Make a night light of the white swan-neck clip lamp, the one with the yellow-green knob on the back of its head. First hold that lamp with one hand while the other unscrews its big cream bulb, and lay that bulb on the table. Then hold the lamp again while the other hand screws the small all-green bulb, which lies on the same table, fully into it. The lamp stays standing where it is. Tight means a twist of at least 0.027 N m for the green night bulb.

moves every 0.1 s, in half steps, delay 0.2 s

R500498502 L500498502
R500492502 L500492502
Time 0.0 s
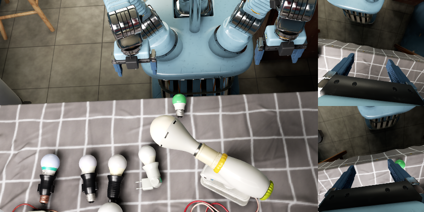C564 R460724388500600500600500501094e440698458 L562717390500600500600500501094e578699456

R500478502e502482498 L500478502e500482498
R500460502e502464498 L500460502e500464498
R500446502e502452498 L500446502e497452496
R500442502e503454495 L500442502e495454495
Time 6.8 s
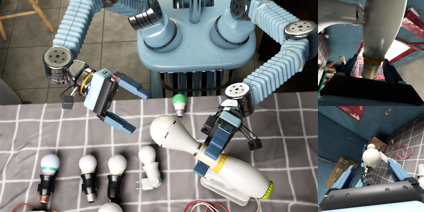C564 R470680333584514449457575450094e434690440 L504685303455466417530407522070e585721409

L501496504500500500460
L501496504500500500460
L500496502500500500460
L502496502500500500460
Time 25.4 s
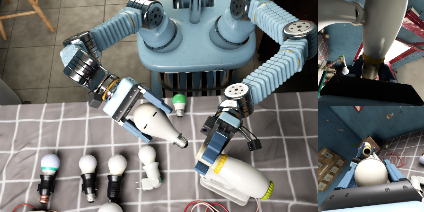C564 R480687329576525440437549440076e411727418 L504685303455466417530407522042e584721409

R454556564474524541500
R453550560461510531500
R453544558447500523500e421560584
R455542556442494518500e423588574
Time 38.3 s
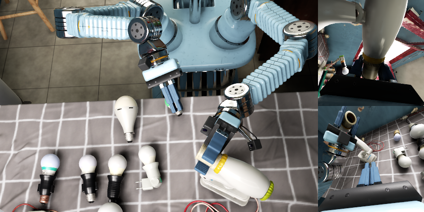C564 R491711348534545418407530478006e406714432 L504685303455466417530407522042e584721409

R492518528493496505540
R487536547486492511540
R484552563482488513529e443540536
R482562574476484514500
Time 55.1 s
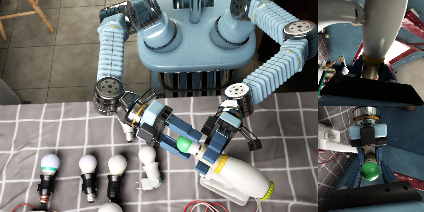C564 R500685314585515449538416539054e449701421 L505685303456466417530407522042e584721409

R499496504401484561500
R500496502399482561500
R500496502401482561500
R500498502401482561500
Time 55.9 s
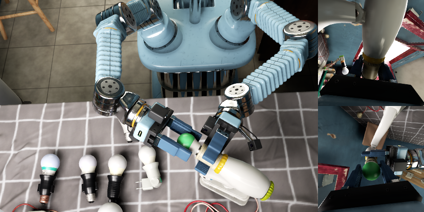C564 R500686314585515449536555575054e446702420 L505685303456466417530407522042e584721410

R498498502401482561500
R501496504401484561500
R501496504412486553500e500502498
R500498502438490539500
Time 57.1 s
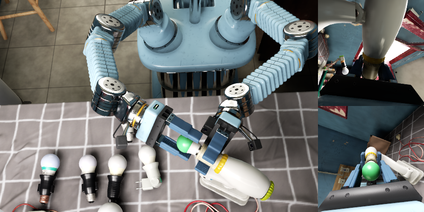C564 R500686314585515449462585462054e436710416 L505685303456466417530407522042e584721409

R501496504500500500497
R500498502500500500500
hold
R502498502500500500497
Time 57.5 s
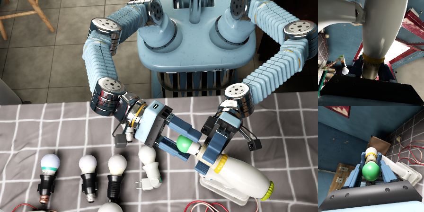C564 R500686314585515449462583460051e435712414 L505685303456466417530407522042e584721409

hold
R501496504500500500497
hold
R501496504500500500497
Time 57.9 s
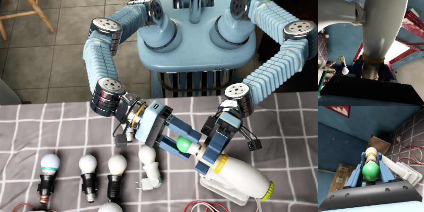C564 R500686314585515449462583460045e435712414 L505685303456466417530407522042e584721409

hold
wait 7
R503496504537506478500
R503496504574514455500
R503496504596518442500
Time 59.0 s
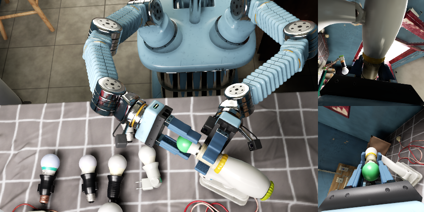C564 R500686314585515449461583460044e435712414 L505685303456466417530407522042e584721409

R503496504599518439500
R503496504599516439500
R503496504599516439500
R503496504599516439500
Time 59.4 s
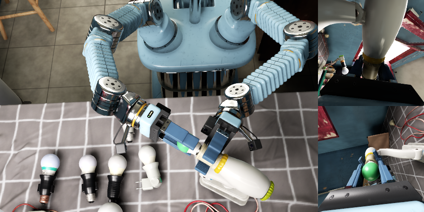C564 R500686314584515448492598516044e436710416 L505685303455466417530407522042e584721409

R501494504599518439500
R503494504599516439500
R501494504599516439500
R503496504599516439500
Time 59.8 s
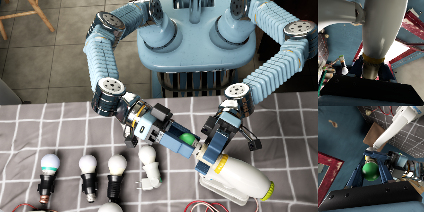C564 R500686314585515449533561572044e437708417 L505685303456466417531407521042e584721409

R503496504600518441500
R503494504598516441500
R501496504599516439500
R501496504597516439500
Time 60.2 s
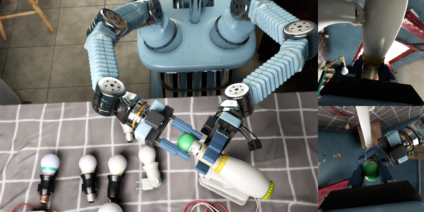C564 R500686314584515449553487584044e438707418 L505685303456466417531407522042e584721409

R501496504597516439500
R502494502599516439500
R502496502599516439500
R502496502597518439500
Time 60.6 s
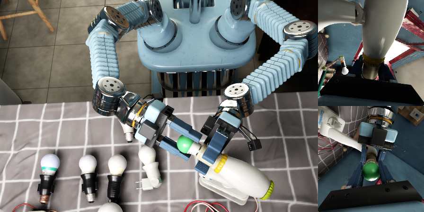C564 R500686314585515449541421545044e440705418 L505685303456466417530407522042e584721409

R503496504599518439500
R502496502599518439500
R502496502597516439500
R502496502597518437500
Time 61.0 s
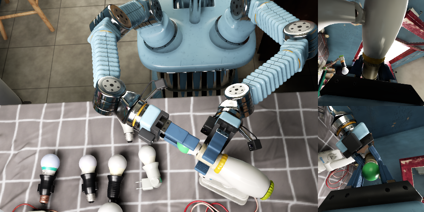C564 R500686314584515449504403478044e442704419 L505685303455466417530407522042e584721409

R502498502599518437500
R502498502599518439500
R502498502599516439500
R502498502599516439500
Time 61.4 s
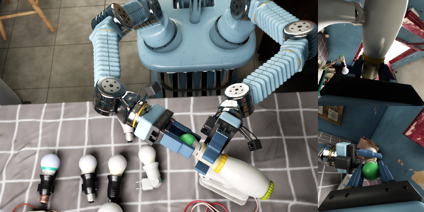C564 R500686314585515449465444425044e443703419 L505685303455466417530407522042e584721409

R503498504596516442500
R503498504574512455500
R503498504546508472500
R503498504531504481500
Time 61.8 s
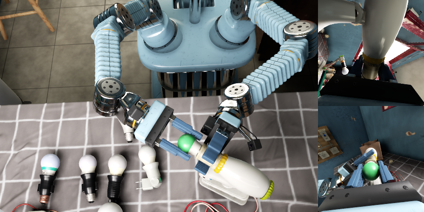C564 R500686314585514449447519417044e445703419 L505685303456466417530407522042e584721409

R503498504530504483500
R503498504530504483500
R503498504528504483500
R503498504520502487500
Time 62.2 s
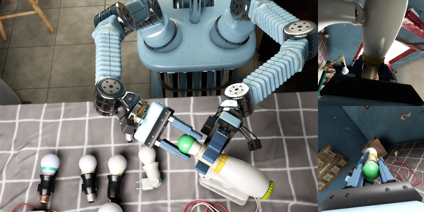C564 R500686313584515449449549430044e445703420 L505685303455466417530407522042e584721409

R503498504515502491500
R500498502496500503500
R500496502491500506496 L500496502
R498498502494498503509
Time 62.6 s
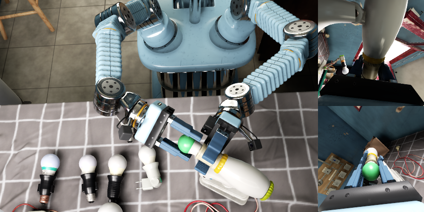C564 R501686314585515449452563439044e446702420 L505685303455467417530407521042e584720410

L500496502500500500500
hold
R501496504498500500526
hold
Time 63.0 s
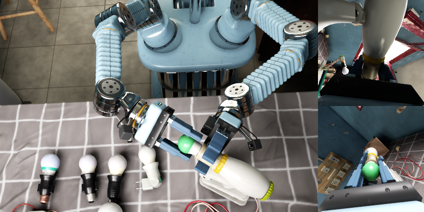C564 R500686313585515449451560437044e445703419 L505685303455467417530407521042e584721410

hold
hold
R499496504 L501496504500500500530
R489494510
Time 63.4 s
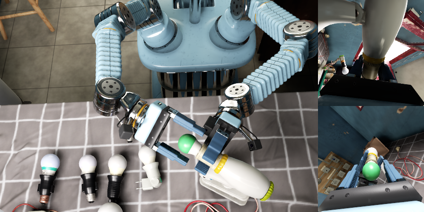C564 R501686314585514449451560436070e445702420 L505685303455467417530407521042e584721410

R475492518
R454488530
R438486541
R425484549
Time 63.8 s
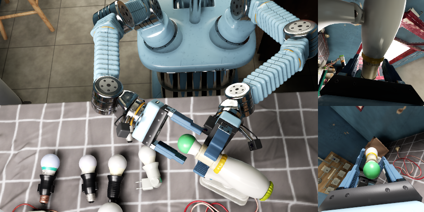C564 R498685315585514449451560436070e443701421 L505685303455467417530407521073e584720410

R421484552
R423484549
R430484544 L503498504
R449488535 L506500511
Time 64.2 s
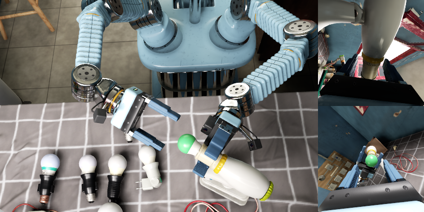C564 R485683323585514449451560436070e435696431 L505685303455467417530407521072e584720410

R467492524 L514506524
R486494512 L523512543
L532520558
L536524569e569498535
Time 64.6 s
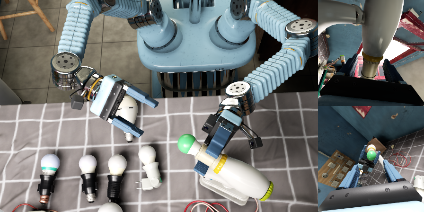C564 R474681330585514449451560436070e430693437 L506686305455467417530407521072e586720411

L539526575
L538526573
L535520565
L526516548
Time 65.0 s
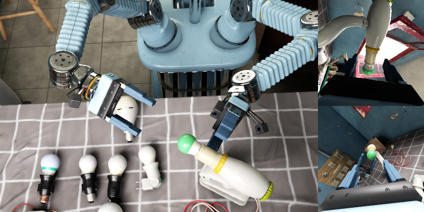C564 R473681330585514449451560436070e430693438 L512691317455467417530407521072e599718418

L517510532
L507502517
hold
hold
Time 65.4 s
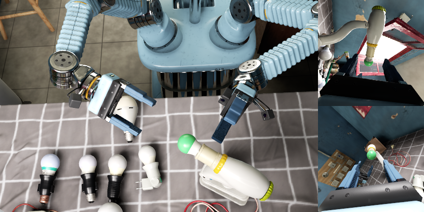C564 R473681330585514449451560436070e430693437 L518695327455467417530407521072e607717425

hold
hold
hold
hold
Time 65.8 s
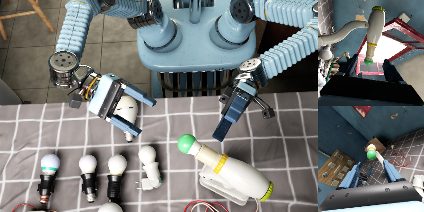C564 R473681330585514449451560436070e430693437 L518695328455467417530407521072e608716426

hold
hold
hold
hold
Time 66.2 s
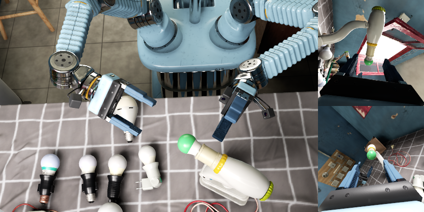C564 R473681330585514449451560436070e430693437 L518695328455467417530407521072e608717426

done
